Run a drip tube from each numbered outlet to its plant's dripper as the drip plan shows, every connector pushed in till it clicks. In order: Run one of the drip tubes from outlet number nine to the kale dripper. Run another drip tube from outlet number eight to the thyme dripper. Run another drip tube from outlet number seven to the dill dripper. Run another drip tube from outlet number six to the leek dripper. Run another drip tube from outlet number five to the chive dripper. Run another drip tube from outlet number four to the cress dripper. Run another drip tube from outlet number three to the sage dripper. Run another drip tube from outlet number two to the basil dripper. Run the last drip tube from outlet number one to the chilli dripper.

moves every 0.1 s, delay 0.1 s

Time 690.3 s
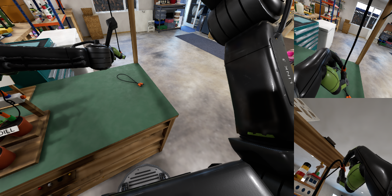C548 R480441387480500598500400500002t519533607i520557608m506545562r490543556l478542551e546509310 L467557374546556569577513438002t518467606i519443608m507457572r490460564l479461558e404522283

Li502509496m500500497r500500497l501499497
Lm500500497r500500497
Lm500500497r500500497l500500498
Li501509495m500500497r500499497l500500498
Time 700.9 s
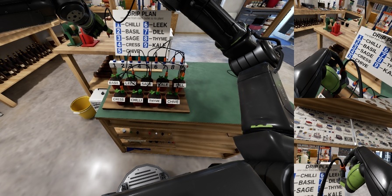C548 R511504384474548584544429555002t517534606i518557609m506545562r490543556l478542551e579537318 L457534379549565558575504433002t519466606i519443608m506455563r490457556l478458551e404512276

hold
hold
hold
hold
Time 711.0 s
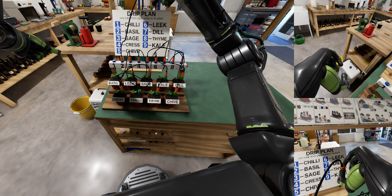C548 R510513394463565567559461571002t518534607i518557608m506545562r490543556l478542551e570537320 L409543349528571564592499461011t517471606i518434608m506456574r490460566l479460559e377521246

hold
R488515493498499502500
R474531487496499504500
R468537485495499505500 L501499499
R468536485494499505500
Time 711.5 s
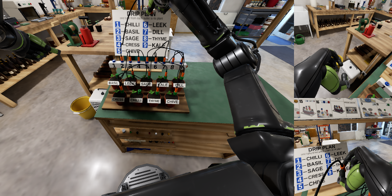C548 R504520391460565564559465572002t518534607i518557608m506545562r490543556l478542551e568541322 L409543349528571564592500461011t517471606i518434608m506456574r490460566l479460559e376521246

R468537484494499504500e484516504
R469537484495499504500e485515503
R470536485495498504500
R469536485494498505500
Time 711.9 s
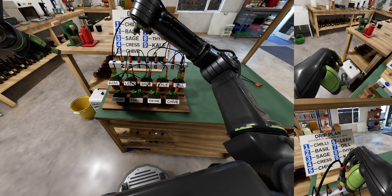C548 R489537385455567559560475576002t518534607i518557608m506545562r490543556l478542551e561548323 L409543349528571564592499461011t517471606i518434608m506456574r490460566l479460559e377521246

R469536485494499505500
R469536485495499504500
R470536485495499504500e480517499
R471538486495499504500 Le501497499
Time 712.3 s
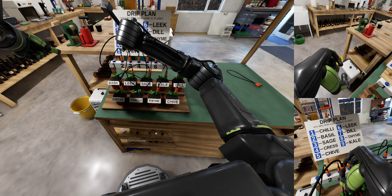C548 R475553378449569552560485578002t518533607i518557608m506545562r490543556l478542551e552557324 L409543349528571564592499461011t517471606i518434608m506456574r490460566l479460559e377521246

R473540490495499504500
R477541494496499503500
R484538499
R491531503t501508496i502490495
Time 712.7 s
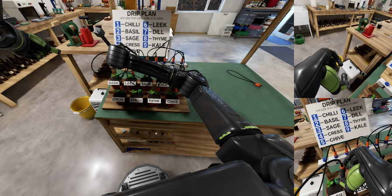C548 R462571374445569546560494580002t518533607i518557608m506545562r490543556l478542551e545566323 L409543349528571564592500461011t517471606i518434608m506456574r490460566l479460559e377520246

R498517503
R501504500
hold
hold
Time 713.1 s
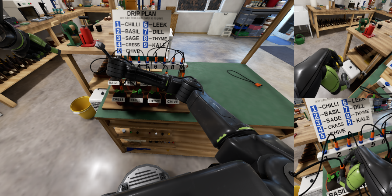C548 R460580375445569546560494580002t518533607i519557609m506545562r490543556l478542551e543571322 L409543349528571564592499461011t517471606i518434608m506456574r490460566l479460559e377520246

L501499499
hold
R502499500
hold
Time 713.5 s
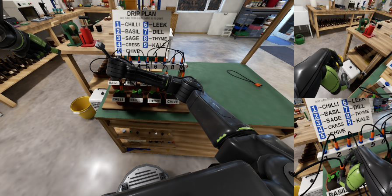C548 R460580375445569546560494580002t518533607i519557609m506545562r490543556l478542551e543571322 L409543349528571564592499461011t517471606i518434608m506456574r490460566l479460559e377520246

hold
hold
hold
hold
R492507509e492499499
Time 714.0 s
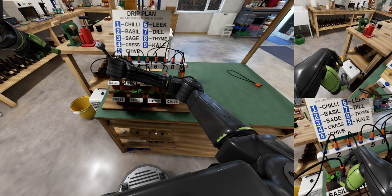C548 R460580375445569546560494580002t518533607i519557609m506545562r490543556l478542551e543571322 L409543349528571564592499461011t517471606i518434608m506456574r490460566l479460559e377520246

R484515516e484501497
R487513511e487502497
R496507503
R501503500
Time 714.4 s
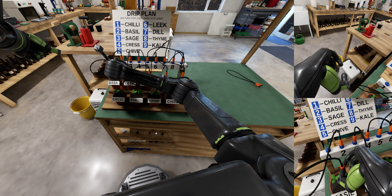C548 R455585380445569546560494580002t518533607i519557609m506545562r490543556l478542550e539572321 L409543349528571564592499461011t517471606i518434608m506456574r490460566l479460559e377520246

R503503499
R502504499
R501504500
R501503500
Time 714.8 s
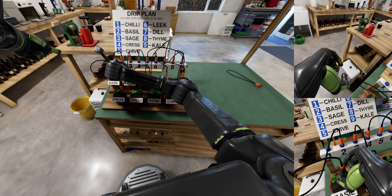C548 R455586380444569546560494580002t519533606i519556609m506545562r490543556l478542550e539572321 L409543349528571564592500461011t517471606i518434608m506456574r490460566l479460559e377520246

hold
hold
hold
hold
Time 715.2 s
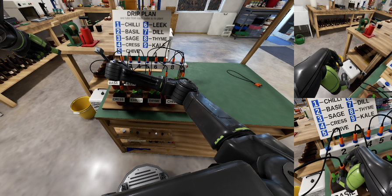C548 R455587380444569546560494580002t519533606i519556609m506545562r490543556l478542550e539573321 L409543349528571564592500461011t517471606i518434608m506456574r490460566l479460559e377520246

hold
hold
hold
hold
Rt500514493i503485491m500499501r500500501l501499501
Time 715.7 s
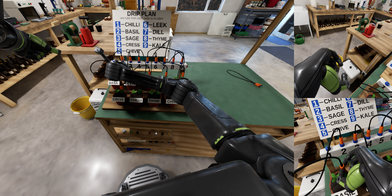C548 R455587380444569546560494580002t519533606i519556609m506545562r490543556l478542550e539573321 L409543350528571564592499461011t517471606i518434608m506456574r490460566l479460559e377520246

R502504499502500499500t501521487i504480485
R501506499504500497500t502522486i505478484
R501507499504500496500r500500499
R502508499504500496500t501522486m500501500
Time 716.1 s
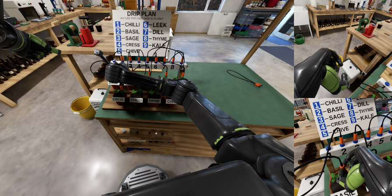C548 R455587380446569549559489580001t520534606i519556609m506544563r490543557l479541551e539573321 L409543350528571564592500461011t517471606i518434608m506456574r490460566l479460559e377520246

R502509499504500497500l500501500
R502510499503500497500
R501511500503500496500
R501512500503500496500
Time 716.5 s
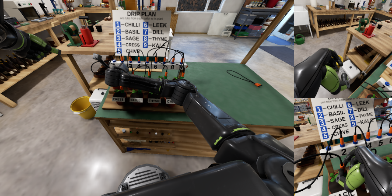C548 R455589381450568554558480579001t522534606i519556608m506545563r490543556l478542551e538574321 L409543350528571564592500461011t517471606i518434608m506456574r490460566l479460559e377520247

hold
hold
hold
R501499500500500500500
hold
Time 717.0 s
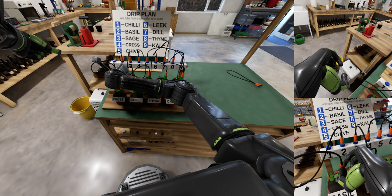C548 R455589381451567555558478579001t522534606i519556608m506545563r490543556l478542551e538574321 L409543350528571564592500461011t517471606i518434608m506456574r490460566l479460559e377520247

hold
hold
R501499499
hold
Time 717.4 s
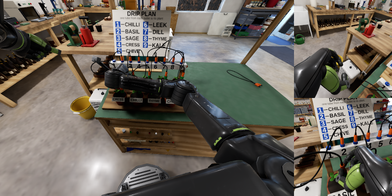C548 R455589381451568555558478579001t522534606i519556608m506545563r490543556l478542551e538574320 L409543350528571564592500461011t517471606i518434608m506456574r490460566l479460559e377520246

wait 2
Rt500522486m500500499
Rt499520489i504481487m500499501r500500501l500499501
Rt498509494i502493494m500499505r499500503l501498503
Rt496498500i499506498m500499508r500498509l500499505
Rt496494500i499510499m500501507l501498507
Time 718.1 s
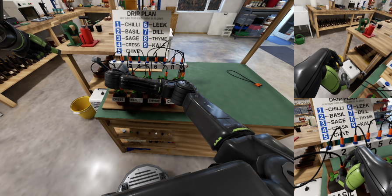C548 R455589380451568555558478579001t522534606i519557608m506544566r490542558l479540553e538574320 L409543349528571564592500461011t517471606i518434608m506456574r490460566l479460559e377520246

Rt495493501i498510500m500500506l500499506
Ri499506501m500500502r500500502l501499504
Rt500499500i500501501m500499502r500499501l500500503
Rl500500503
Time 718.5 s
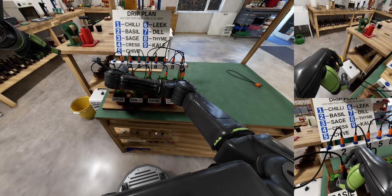C548 R455589380451568555558478578012t517528607i517567608m507544573r490540566l479539560e538574320 L409543349528571564592499461011t517471606i518434608m506456574r490460566l479460559e377520246

hold
Ri500499500
hold
Rl501500500
R506501496500500500500
R512504491499500500500
R521498485l500501499
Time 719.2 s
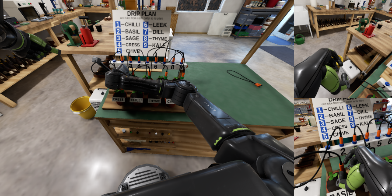C548 R456589379451568555558478578011t518528606i518566608m507543574r490540566l479539561e539574320 L410543349528571564592499461011t517471606i518434608m506456574r490460566l479460559e377520246

R528484478
R531471475e526491505
R530462475e522485505
R527457478e517481505
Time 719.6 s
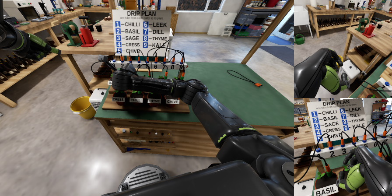C548 R469580368451568555558479579011t518528606i518565608m507543574r490540566l479540560e551572322 L409543349528571564592500461011t517471606i518434608m506456574r490460566l479460559e377520246

R523454481e513477505
R522453485
R524452488
R531460494498502501500
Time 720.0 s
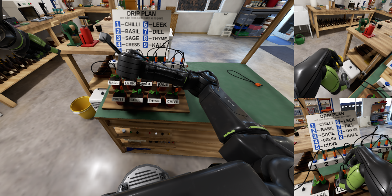C548 R479559362451568555558479579011t518528606i518565608m507543574r490540566l479540560e557563324 L409543349528571564592499461011t517471606i518434608m506456574r490460566l479460559e377520246

R540471503497503502500
R547480509496503503500e536493496
R551487512495503503500e540495493
R551489514495503503500
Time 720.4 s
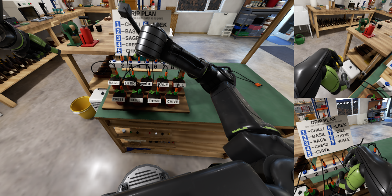C548 R495551364451569553562485577011t518528606i518565608m507543574r490540566l479540560e567560323 L409543349528571564592499461011t517471606i518434608m506456574r490460566l479460559e377520246

R551490514495504503500
R551490513496504503500
R550489513496504503500e535498486
R551489514495504503500
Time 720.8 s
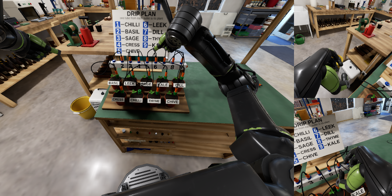C548 R517547370450570551566493574011t518528606i518565608m507543574r490540566l479540560e583560318 L409543349528571564592499461011t517471606i518434608m506456574r490460566l479460559e377520246

R551489514495503503500
R537493510497502502500
R516496504499502501500
hold
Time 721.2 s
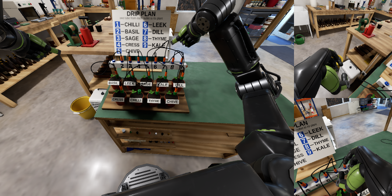C548 R535543375450571549569500572011t518528606i518565608m507543574r490540566l479540560e594559312 L409543349528571564592500461011t517471606i518434608m506456574r490460566l479460559e376520246

hold
R499499498500500500500
hold
B500499500
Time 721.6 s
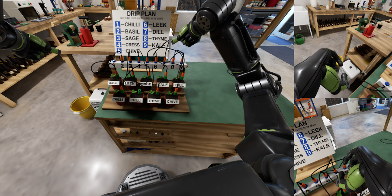C548 R535543375450571549570500572011t518528606i518565608m507543574r490540566l479540560e595559312 L409543349528572564592500461011t517471606i518434608m506456574r490460566l479460559e377520246

B499494500
B499484500
B498472500
B497462500
